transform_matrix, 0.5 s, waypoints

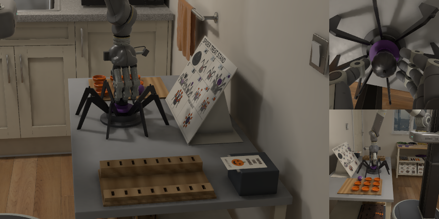R 514 10 110, -1 -1 -100, 19 -98 1, 63, tips 0 -44 176, 30 42 178, 0 42 179, -30 41 178. Base. Camera 263 -1825 781, 20 91 -37, 98 -21 3
matrix: 0.982 0.190 -0.006 0.514 0.190 -0.982 -0.010 0.010 -0.008 0.009 -1.000 0.110; gripper: 0.063; thumb: 0.000 -0.044 0.176; index: 0.030 0.042 0.178; middle: 0.000 0.042 0.179; ring: -0.030 0.041 0.178
base: 0.000 0.000 0.000

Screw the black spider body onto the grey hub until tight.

matrix: 0.243 0.970 0.011 0.513 0.970 -0.243 -0.011 0.009 -0.008 0.013 -1.000 0.111; thumb: 0.000 -0.045 0.176; ring: -0.030 0.042 0.178
